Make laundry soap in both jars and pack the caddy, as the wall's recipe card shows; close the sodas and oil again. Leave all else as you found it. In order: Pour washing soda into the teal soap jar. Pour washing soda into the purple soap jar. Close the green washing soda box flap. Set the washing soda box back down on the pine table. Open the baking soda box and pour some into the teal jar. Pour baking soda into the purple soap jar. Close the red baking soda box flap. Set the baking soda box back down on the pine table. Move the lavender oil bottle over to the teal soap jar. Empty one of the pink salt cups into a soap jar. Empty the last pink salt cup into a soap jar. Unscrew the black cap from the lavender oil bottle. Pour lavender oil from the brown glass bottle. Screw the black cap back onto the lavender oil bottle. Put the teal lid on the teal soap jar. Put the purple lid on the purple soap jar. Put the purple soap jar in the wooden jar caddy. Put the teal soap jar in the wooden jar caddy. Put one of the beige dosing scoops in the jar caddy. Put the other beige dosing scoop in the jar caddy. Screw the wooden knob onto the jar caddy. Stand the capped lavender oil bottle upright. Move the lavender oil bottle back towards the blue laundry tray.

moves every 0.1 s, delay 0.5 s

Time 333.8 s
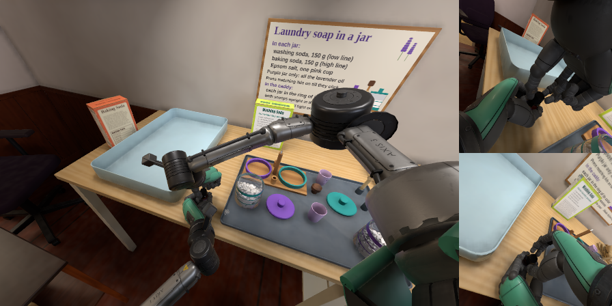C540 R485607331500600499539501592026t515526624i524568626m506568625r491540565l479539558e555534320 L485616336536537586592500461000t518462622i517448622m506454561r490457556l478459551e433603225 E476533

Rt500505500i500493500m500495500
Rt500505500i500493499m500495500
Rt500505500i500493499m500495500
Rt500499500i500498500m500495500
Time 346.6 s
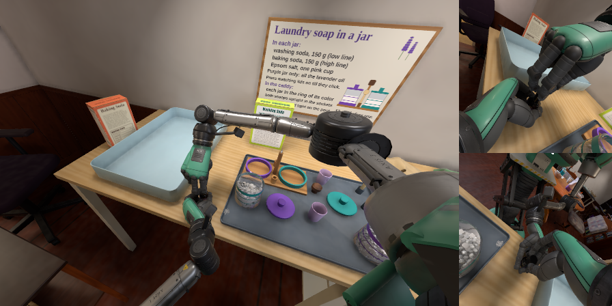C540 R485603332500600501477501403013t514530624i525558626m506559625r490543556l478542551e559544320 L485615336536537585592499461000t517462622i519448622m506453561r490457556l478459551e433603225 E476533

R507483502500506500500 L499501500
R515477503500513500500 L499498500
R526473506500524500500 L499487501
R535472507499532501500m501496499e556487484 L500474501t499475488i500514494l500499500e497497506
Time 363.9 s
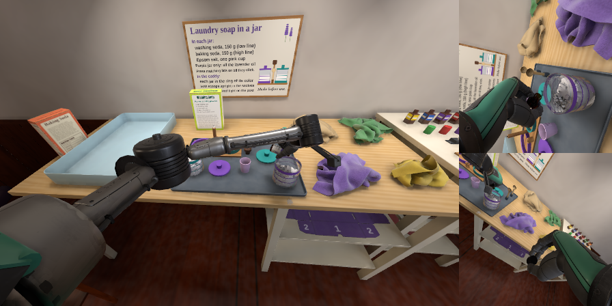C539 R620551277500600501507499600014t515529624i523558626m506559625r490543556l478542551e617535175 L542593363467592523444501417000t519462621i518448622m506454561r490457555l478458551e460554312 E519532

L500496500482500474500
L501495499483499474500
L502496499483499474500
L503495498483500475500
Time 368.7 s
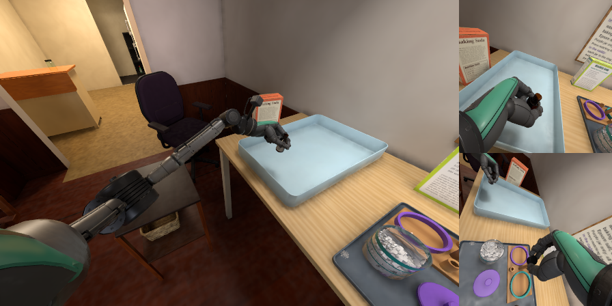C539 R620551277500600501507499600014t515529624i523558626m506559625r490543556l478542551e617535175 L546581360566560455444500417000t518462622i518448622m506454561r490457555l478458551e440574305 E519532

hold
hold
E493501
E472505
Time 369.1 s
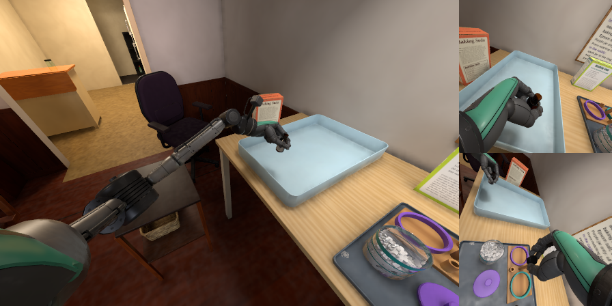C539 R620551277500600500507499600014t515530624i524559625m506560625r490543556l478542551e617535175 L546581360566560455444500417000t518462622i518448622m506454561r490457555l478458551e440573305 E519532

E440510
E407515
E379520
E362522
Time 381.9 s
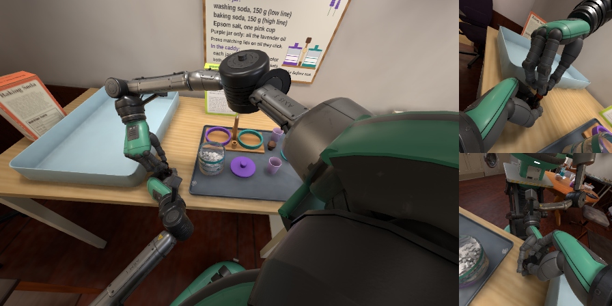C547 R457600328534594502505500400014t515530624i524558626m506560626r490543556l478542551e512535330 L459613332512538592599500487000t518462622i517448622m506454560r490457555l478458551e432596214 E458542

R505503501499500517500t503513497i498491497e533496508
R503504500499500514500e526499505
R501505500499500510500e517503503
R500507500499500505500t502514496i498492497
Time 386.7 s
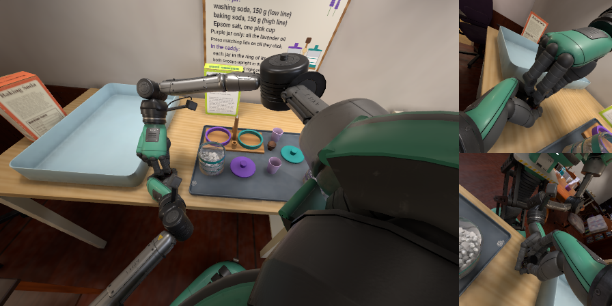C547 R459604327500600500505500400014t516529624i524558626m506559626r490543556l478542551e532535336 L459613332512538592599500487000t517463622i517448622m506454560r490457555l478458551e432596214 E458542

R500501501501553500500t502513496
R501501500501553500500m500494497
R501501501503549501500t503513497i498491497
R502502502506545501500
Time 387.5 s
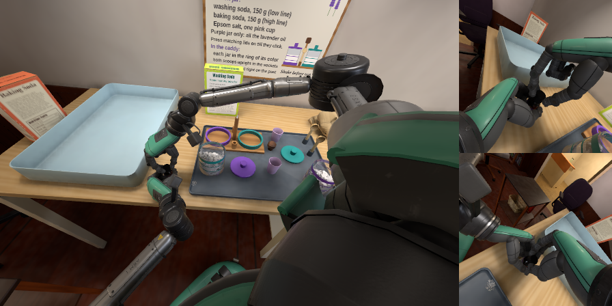C547 R459604328501600502402501479013t514530624i524558625m506560626r490543556l478542551e562531334 L459613332512538592599500487000t517463622i517448622m506454560r490457555l478458551e432596215 E458542

R499500500500555501500
R499500500501553500500
R499500499501553499500
R499500499500552499500
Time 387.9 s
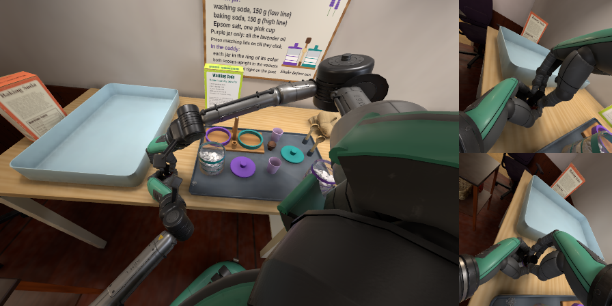C547 R459604327501600500416501554013t514530624i524558626m506560626r490543556l478542551e559534335 L459613332512538592599500487000t517463622i517449622m506454560r490457555l478458551e432596215 E458542

R500500499500536499500t505512496
hold
hold
hold
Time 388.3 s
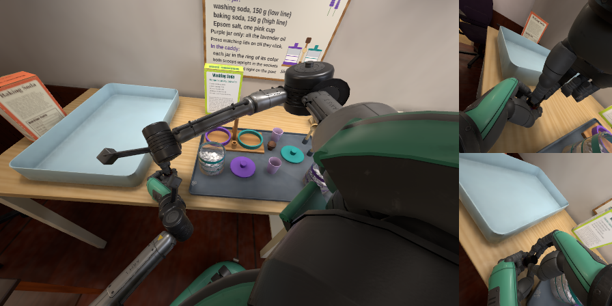C547 R459604327498600499481501598014t514530624i524558626m506560626r490543556l478542551e541539337 L458613332512538592599500487000t517463622i517448622m506454560r490457555l478458551e432596214 E458542

R499500499500500499500e496494500
Rt503510498i498492497m500495498
Rt501504499i499497499m500498499
Rt500499500i500501500m500501500
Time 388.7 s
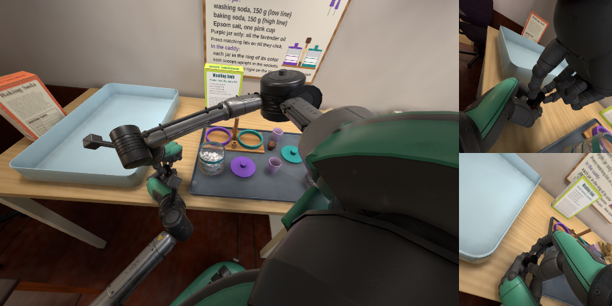C547 R459604327498600499513501599014t515531624i524558626m507560626r490543556l478542551e533542336 L458613332512538592599499487000t517463622i517448622m506454560r490457555l478458551e432596214 E458542

Rt500499500i500501500m500501500
Rt500498500i500501500m500501500
Rt500497500i500502500m500502500
Rt500495500i500506499m500506499r500499501l500500501
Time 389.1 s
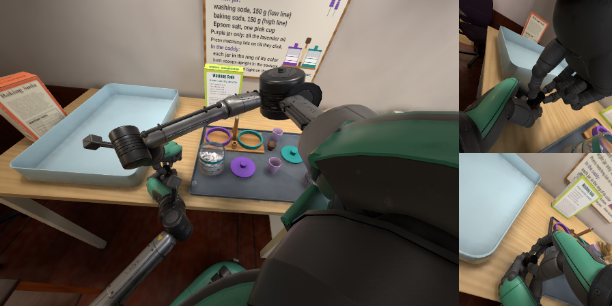C547 R459604328499600499513501599014t515530624i524559626m507561626r490543556l478542551e533541336 L458613332512538592599499487000t517463622i517448622m506454560r490457555l478458551e432596214 E458542

Rt500493500i500512499m500510499r500498504l500498504
Rt500496500i499509499m500507499l500499503
Ri499504500m500503500r500499506l501498505
R501500500501498500500r500499505l500500503
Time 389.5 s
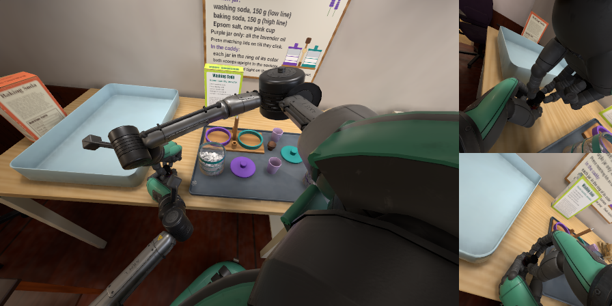C547 R459604327499600499513501599019t515528624i525561626m507563626r490543556l478542551e532541336 L458613332512538592599499487000t517463622i517448622m506454560r490457555l478458551e432596214 E458542

R501500500501481499500m500499500r500499504l500500503 L500503500
R501500501501461498500r500500502l500500502 L500504500
R502500500500451499500r500500502e544488502
R501499500500448500500
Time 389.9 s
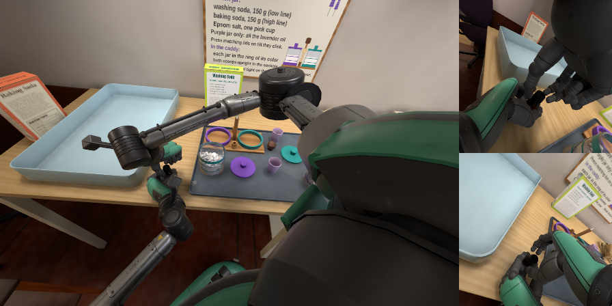C547 R459604327499600499513501599034t515523624i524572625m507572625r490541560l478540555e532541336 L458613332512538592599500487000t517463622i517448622m506454560r490457555l478458551e432596215 E458542

R500500500500448500500l501500501
R500500500500449500500e541493493
R500500500499452501500
R500499501499456501500l500499501e520488495
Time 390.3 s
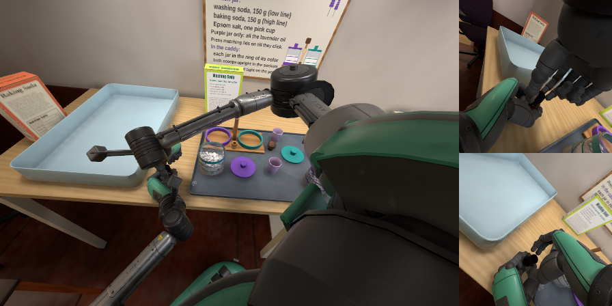C547 R459605327501600500466500594033t515522624i524571625m507571625r490540565l478540558e544538337 L458613332512538592599500487000t517463622i517448622m506454560r490457555l478458551e432596215 E458542

R500500501499459500500
R499499501499462501500
R499499502499464501500
R499500502499464500500
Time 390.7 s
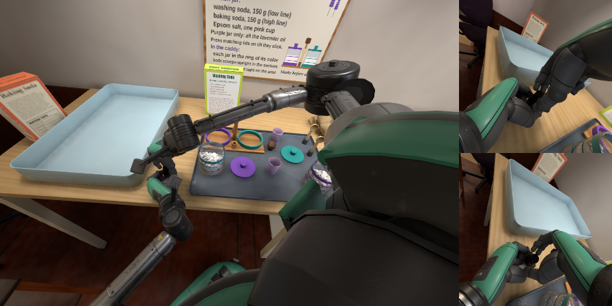C547 R459605327501600501411500545033t515522624i524571625m507571625r490540566l479540559e561535335 L458613332512538592599500487000t517463622i517448622m506454560r490457555l478458551e432596215 E458542

R499500501499463500500
R499499499499462501500e486517503
R499499499499457501500
R500500500500453500500
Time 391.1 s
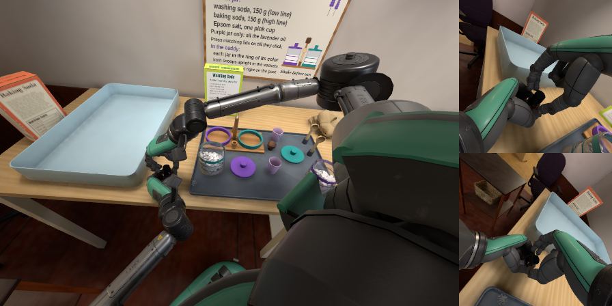C547 R459604327500600501401500489033t515522624i524571625m507571625r490540566l478539560e563531334 L458613332512538592599500487000t517463622i517448622m506454560r490457555l478458551e432596215 E458542

R499500500500466501500
R499500500500486500500
R500500501500497500500
hold
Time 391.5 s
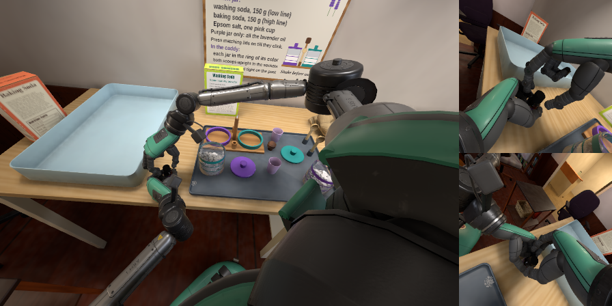C547 R459604327500600500423500436033t515522624i524571625m507571625r490540566l478539560e556537336 L458613332512538592599500487000t517463622i517448622m506454560r490457555l478458551e432596215 E458542

hold
R500500500
hold
hold
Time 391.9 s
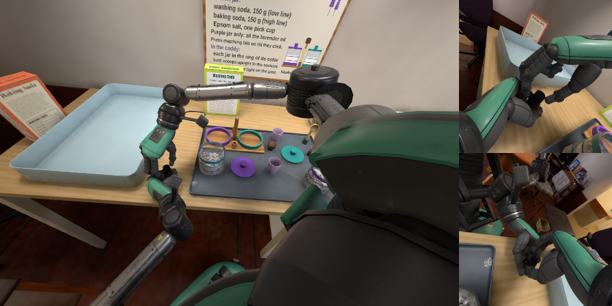C547 R459604327499600500446499416033t515522624i524571625m507571625r490540566l478539560e549539337 L458613332512538592599500487000t517463622i517448622m506454560r490457555l478458551e432596215 E458542

Rt500504500i500496500m500496500
hold
Rt500504500i500495500m500495500
Rt500504500i500495500m500495500
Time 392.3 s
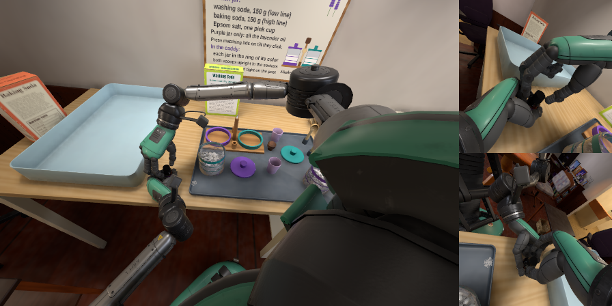C547 R459604327499600500446499416033t515522624i524571625m507571625r490540566l478539560e549539337 L458613332512538592599500487000t517463622i517448622m506454560r490457555l478458551e432596215 E458542

Rt500499500i500495500m500495500
Ri500495500m500495500 Lt498471484
Ri500495500m500495500
Ri500495500m500495500
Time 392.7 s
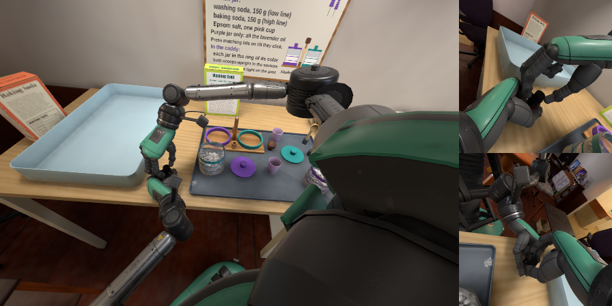C547 R459604327499600500446499416026t515526624i524567625m507566625r490540566l478539560e549539337 L458613332512538592599500487000t517463622i517448622m506454560r490457555l478458551e432596215 E458542

Ri500495500m500495500
Ri500495500m500499500
Ri500495500
hold
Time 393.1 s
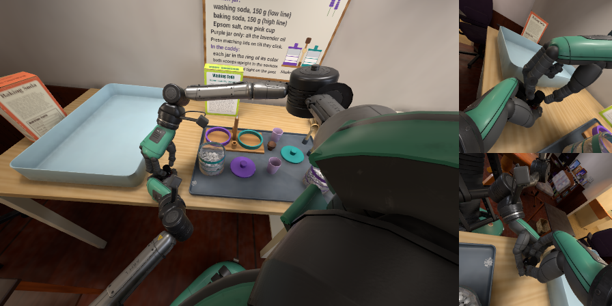C547 R459604327499600500446499416020t515525624i524560625m507560625r490540566l478539560e549539337 L458613332512538592599500487000t517463622i517448622m506454560r490457555l478458551e432596215 E458542

Rt501506499i499498499m499496499l500500499
Rt501510498i499496498m499494498r500500497l501500497
hold
Ri499495498r500500497l501501497
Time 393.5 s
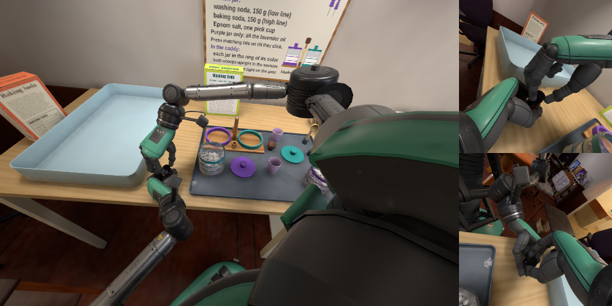C547 R459604327499600500446499416017t515524624i524555626m507558626r490540566l478539560e549539337 L458613332512538592599500487000t517463621i517448622m506454560r490457555l478458551e432596215 E458542

Rm500495498r500500497l501501497
hold
Rr500500497l500500498
hold
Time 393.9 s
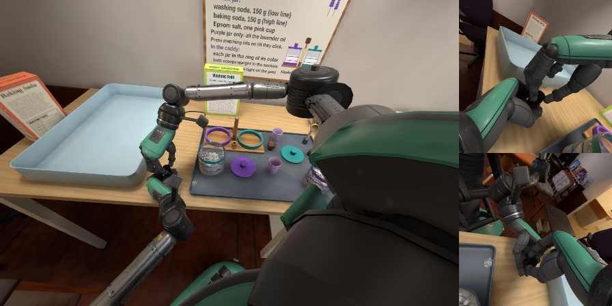C547 R459604327499600500446499416014t515526624i524555626m506557626r490540563l479539557e549539337 L458613332512538592599500487000t517463621i517448622m506454560r490457555l478458551e432596215 E458542

Rr500501497l500500498
hold
Rt500510498m500494497l500501499
Rt501516496i498493497m500491496r499501499
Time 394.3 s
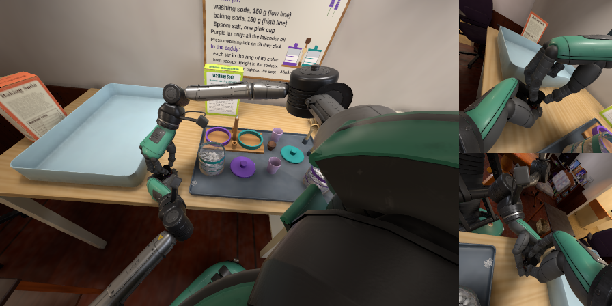C547 R459604327499600500446499416014t515526624i524555625m506557626r490540560l479540554e549539337 L458613332512538592599500487000t517463621i517448622m506454560r490457555l478458551e432596215 E458542

R500500501500502500500t501518495i498491496m499490495l500501499
R500500501500515500500t501518495r500501499l500501499e512496499
R499501501500530499500r500501499
R499500501500538500500t502519495i498492497m500489495
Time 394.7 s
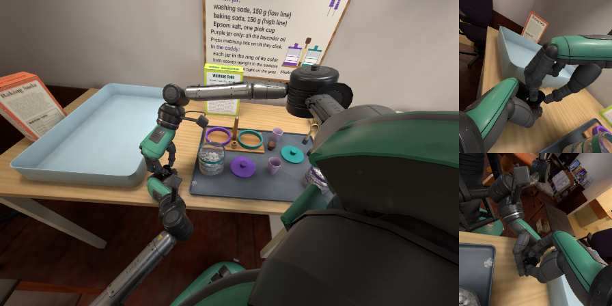C547 R459604327499600500446499416014t515526624i524555625m506557625r490541558l479540552e549539337 L458613332512538592599500487000t517463621i517448622m506454560r490457555l478458551e432596215 E458542

R499500501500540500500t503521494i497491497m500488495r500501499e524489496
R499500502500539500500t503524493i497490496m499487494
R499501502500538500500t503525492i497489496m498486493 Lt499471485i502514494
R499501501500537500500i498488495
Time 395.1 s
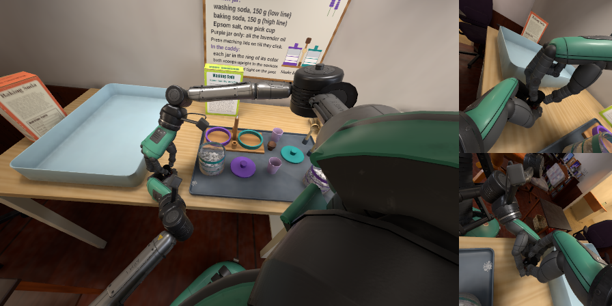C547 R459604327500600500429500430013t514527624i524554625m506557625r490542557l478541551e554538336 L458613332512538592599500487000t517463621i517448622m506454560r490457555l478458551e432596215 E458542

R499501501500536500500m500486493e505506498
R499501502501537500500 Li503515493
R500500503501540500500
R500500502500541500500
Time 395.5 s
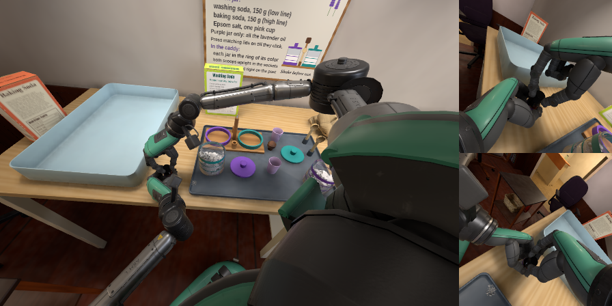C547 R458604327500600501402500480012t514528624i523554625m505557626r490543556l478541551e562534334 L459613332512538592599500487000t517463621i517448622m506454560r490457555l478458551e432596215 E458542

R500500502500541500500
R500500503500540500500t507522493i497493497e471506505
R501500503500540500500t509519494i497495498m499486493
R501500504501541500500t511522493i497494497m498484492
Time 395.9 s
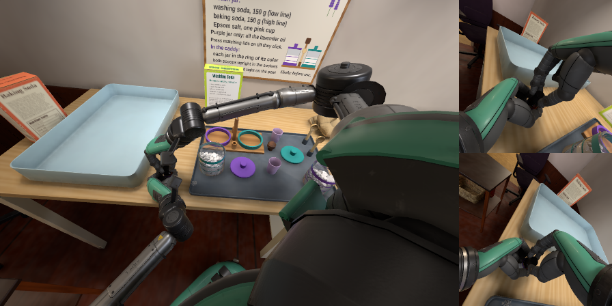C547 R458605327500600501406500535012t512528624i525553625m506557626r490543556l478541551e562537334 L458613332512538592599500487000t517463622i517448622m506454560r490457555l478458551e432596215 E458542

R501500503500541499500t512525492i498492497m498483491e462506502
R502500503500541499500t513525492i498493497e460501500
R502500503500541499500t513525491i499496498
R499500499500486500500t514525491m495482490 L500500500500500500500
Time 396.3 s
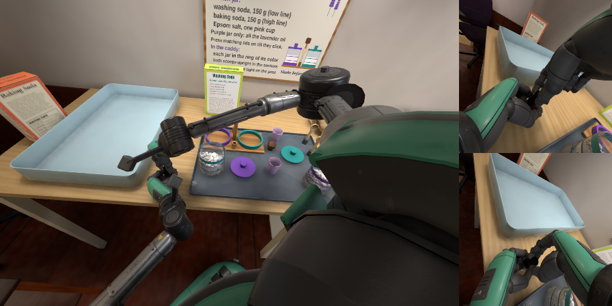C547 R458604328500600500442500582011t508528624i524551624m507558626r490543556l478541551e552540336 L459613332512538592599500487000t517463622i517448622m506454560r490457555l478458551e432596215 E458542

hold
R503499499t502522493i499497500m495479490
Rt496516495i498493498m496488496
Ri497488496m498491497
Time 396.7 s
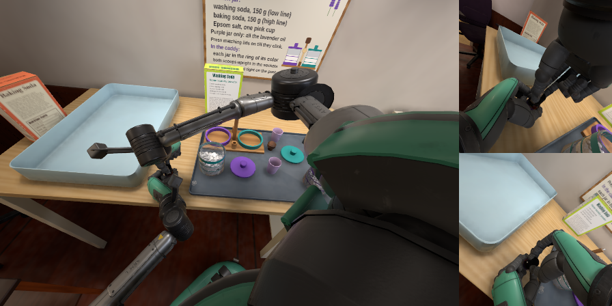C547 R458604329500600500499500600009t511529624i523548623m511558626r490543556l478541551e536542336 L459613333513538592599500486000t516463622i518448622m506454560r490457555l478458551e432596215 E458542

Rt497513495i497486495m499491496
Ri497485494m499490495 Lt501470484i502513494
R501500500500500500500t497514494i497485494m500489495
R500500500m503490495
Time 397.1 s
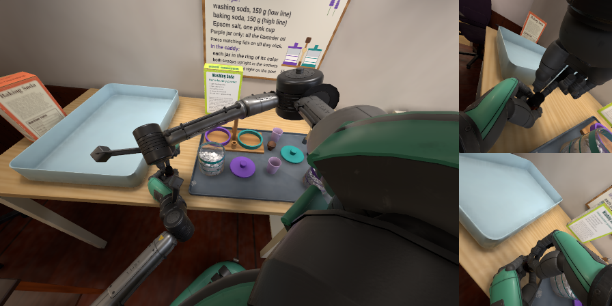C547 R458604329500600501473499596000t521543620i523552625m506549623r490543556l478541551e542541336 L460613332513538592599500486000t516464622i518449622m506454560r490457555l478458551e432596214 E458542

Rt498515493m501491495
Rt500514494i493488494m499490495
Li500512495
Rt502512495i494490495
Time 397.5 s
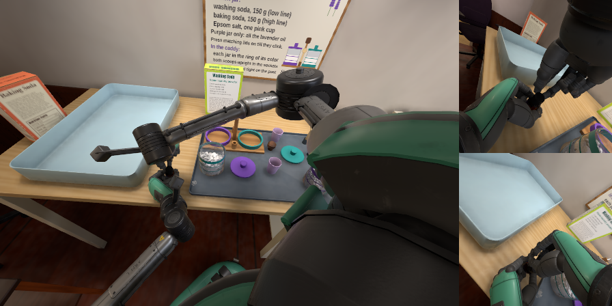C547 R458604329499600501473499596000t520543621i526550626m504547623r490543556l478541551e542541337 L460613332513538592599500486000t516463621i519450622m506454560r490457555l478458551e432596214 E458542

Rt500504498i496496498m500498497r500499502l500500501
Rt498488502i499511501m500513501r500499503l501498503 Li503514493
Rt498476503i499521501m500524502r500498508l501498507
Rt498474504i500520501m500518502r500499505
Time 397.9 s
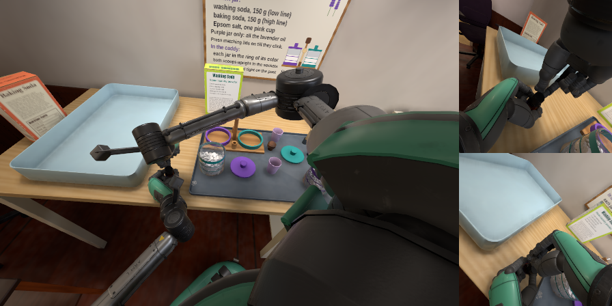C547 R458604330500600501474499596000t516547620i526546624m506546624r490543556l478541551e542541337 L460613332513538592599500486000t516463621i518449622m506454560r490457555l478458551e432596214 E458542

Rt497472505i500514500m499514501 Li502512494
Rt497472505i499506500r500500502l500500502
Rt497471505i498501500m500503500
Rt496470504i499500500r500500502
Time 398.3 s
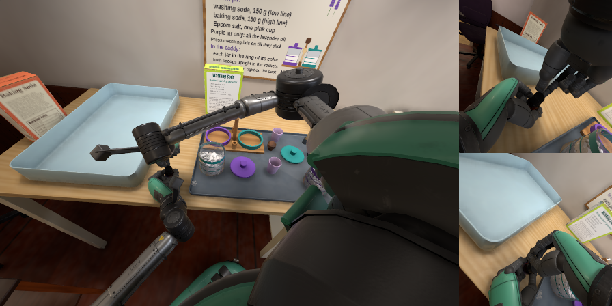C547 R457604330499600501474499597000t517545619i525557625m507558625r490541560l479540555e542541337 L460613332512538592599500486000t516464621i517449622m506454560r490457555l478458551e432596214 E458542

Rt496469503r500500502
Rt496469503
Rt496470502
R502505494498494499500t496470502
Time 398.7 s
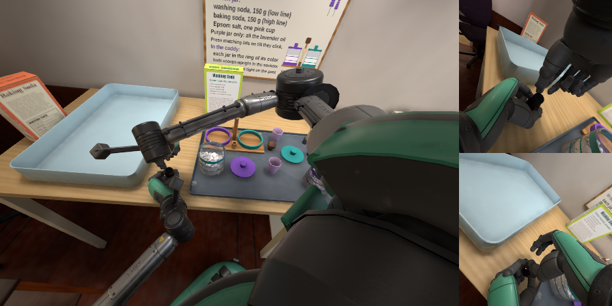C547 R457603330499600502474498597021t517535621i524571626m506571626r490541564l479539559e542541337 L460613332512537592599500487000t516464621i517450622m506454560r490457555l478458551e432596214 E458542

R504505490498475499500t496470501 L496502506t502469484i502511495
R507506486498455498500 L496503506
R507506488498446498500t496469501e547490495 Lt504472489i504519489
R505505494499445499500t494469500e540489493 L494504505
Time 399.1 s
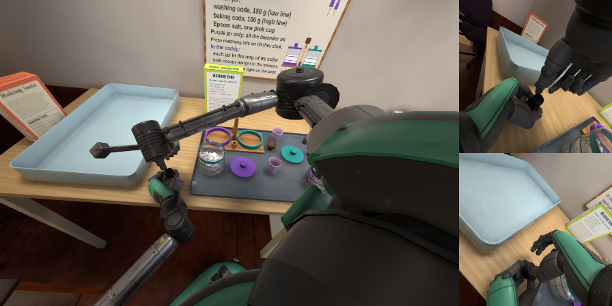C547 R457603331499600502474498597026t516530623i524571626m506571626r490540566l479539559e542541337 L460613331512537592599500487000t516464621i517450622m506454559r490457555l478458551e432597214 E458542

R504505497499450499500e529489494
R504505498499455500500t493470499e518491495 Lt509468487i503515491
R504504500499464500500t492471499e510494497
R504504501500480501500e506498498
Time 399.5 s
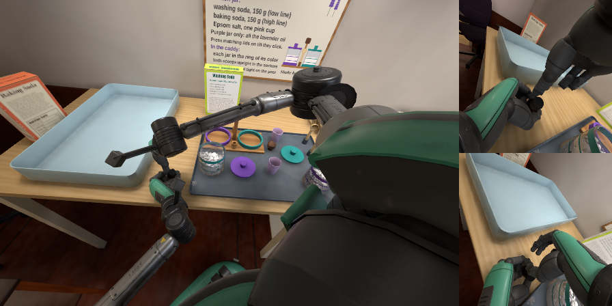C547 R458603328501600500428500570028t518528624i524571626m506571626r490540566l479539559e555538336 L461613332512537592599501486000t511467622i518452621m506455559r490457555l478458551e432597215 E458542

Rt493472499
Rt493474499
hold
hold
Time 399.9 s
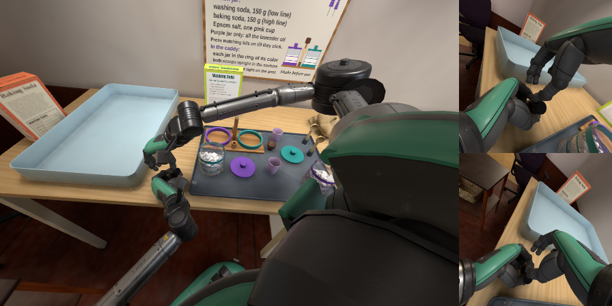C547 R458604327501600500401501512033t517523624i524571626m506571626r490541566l479539559e562534334 L461614333512538592599502487000t508469622i518454620m506454560r490457555l478458550e433597216 E458542

Rt497482500i500495500m500496500
Rt499491500i500494500m500495500
Rt500495500i500494500m500494500
Rt499498501i500494500m500494500
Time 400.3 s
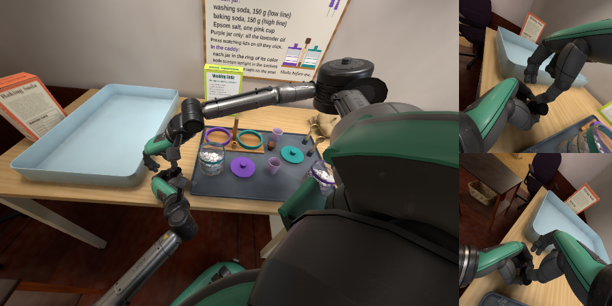C547 R457604327500600500400500507034t515521624i524571626m506571626r490541566l479539559e563534334 L461614333512539591599502487001t507470622i518454620m506454560r490457555l478458550e433596216 E458542

Rt499499502i500493500m500494500
Rt498498502i500493500m500494500
Rt498498502i500493500m500494500 Lt507469488
Rt498498502i500493500m500494500
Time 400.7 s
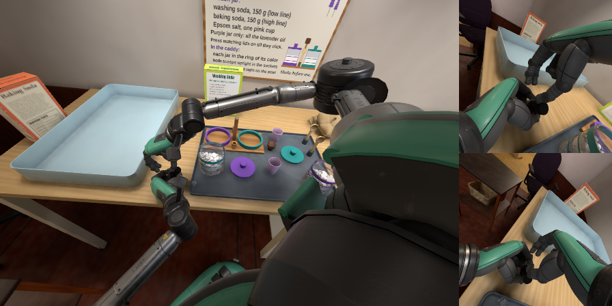C547 R458604327501600500400501507024t516527623i524566626m506566626r490541566l479539559e563534334 L460614333512539591599501487000t508469622i518454620m506454560r490457555l478458550e433596216 E458542

Rt498498502i500493500m500494500
Rt498499502m500494500
Rt498499501i499497499
Rt498500501 Lt504470488i503517490
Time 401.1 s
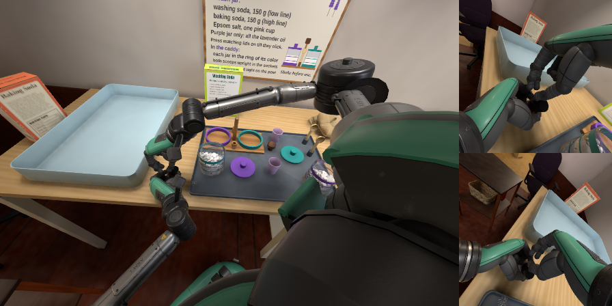C547 R458604327501600500400501507007t517536623i524558626m506559626r490541566l479539559e563534334 L460614333512539591599501487000t511468622i518453620m506454560r490457555l478458550e433596215 E458542

R501501501t498500501
Rt498500501
Rt499498501m500499499 Lt503471489
Rt499501499i499495498m500497498r500500499
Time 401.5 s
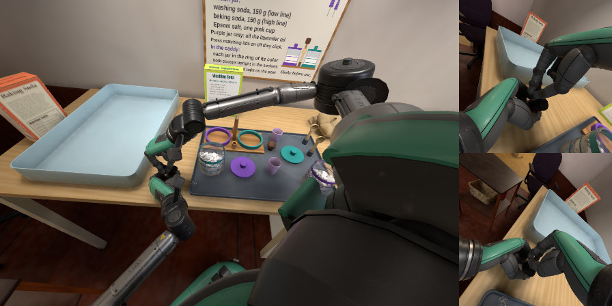C547 R458604327501600500400501507000t517541623i524552626m506551626r490541566l479539559e563534334 L460614333512539591599500487000t512468622i518453620m506454560r490457555l478458550e433596215 E458542

Rr500500497l500500498
Rt499502499i499495498m499496498
Rt499500500i499496499m499497499r500500497l501500497 Lt502471488
Rr500500497
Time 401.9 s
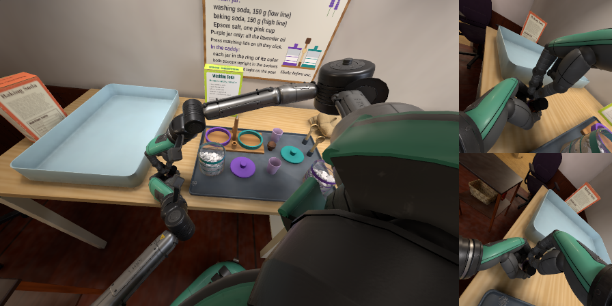C547 R458604327501600500400501507000t516543624i524553626m506551626r490541566l479539559e563534334 L460614333512539591599500487000t512467622i519453620m506454561r490457555l478458550e432596215 E458542

Rm500498499l500501498
Rr499501498
Lt502472489i503518489
hold
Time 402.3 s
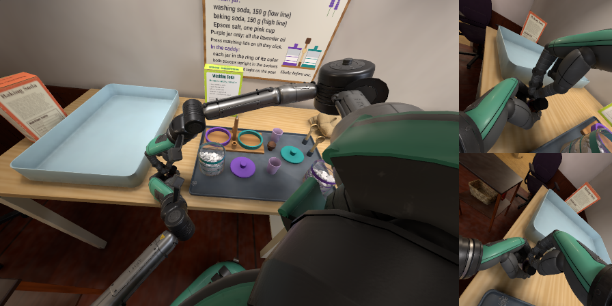C547 R458605327501600500400501507000t516544623i524552626m506550625r490540563l479539557e563534334 L460613333512538591599500486000t511467622i519453620m506454561r490457555l478458550e432596215 E458542

hold
hold
Rt499504499i498495498m500497498
Rt500508497i498493497m500495497r500501499l501500498
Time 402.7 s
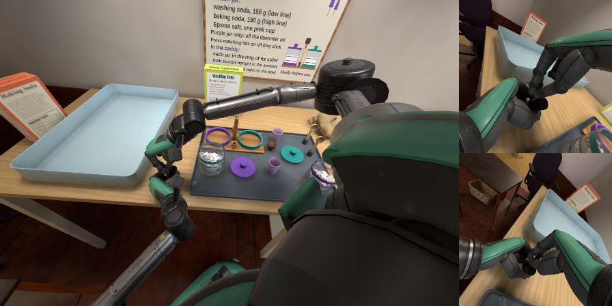C547 R458605327501600500400501507000t516543623i524552626m506550625r490541560l478540555e563534334 L460613333512538591599500486000t511467622i519453620m506454561r490457555l478458550e432596215 E458542

Rt500505498i498494498m500496498r500501497l501501498 Lt501472489
Rt499500500i499497499m500499500l500501498
Rt499499500i499497499r500500499
Rr500500501l500499501
